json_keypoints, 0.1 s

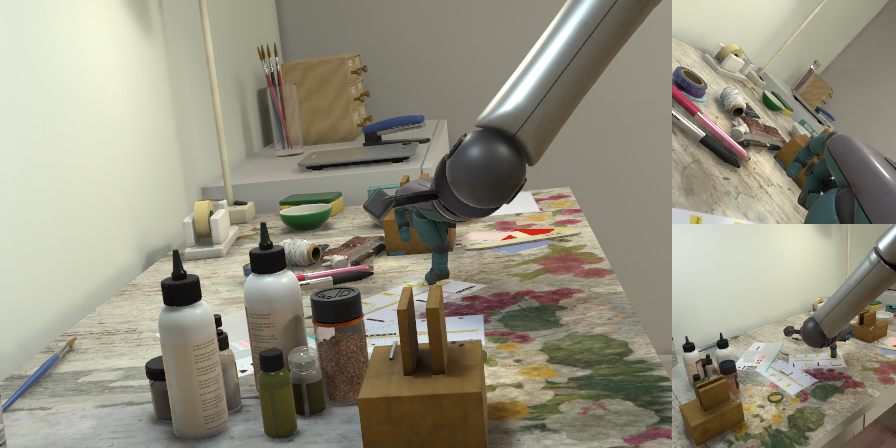R 377 605 27, 49 8 -87, 83 26 49, 42, tips 15 7 117, 15 86 118, 6 43 75, -10 40 66, -21 39 60. Camera -756 688 300, 98 1 -19, -1 -99 -12
{"arm": {"points": [318.9, 595.6, 131.1, 351.3, 596.7, 11.5, 403.1, 613.0, 41.8], "thumb": [15.1, 7.3, 117.0], "index": [15.1, 85.6, 118.2], "middle": [6.0, 43.5, 74.6], "ring": [-9.9, 40.0, 65.9], "little": [-20.9, 39.1, 59.7]}}

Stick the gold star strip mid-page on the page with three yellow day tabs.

{"arm": {"points": [323.8, 596.3, 129.5, 356.9, 597.6, 10.0, 408.3, 613.7, 40.5], "thumb": [15.4, 8.2, 117.4], "index": [15.5, 85.6, 117.8], "middle": [6.0, 43.3, 75.0], "ring": [-10.8, 40.1, 66.2], "little": [-20.5, 39.2, 59.7]}}
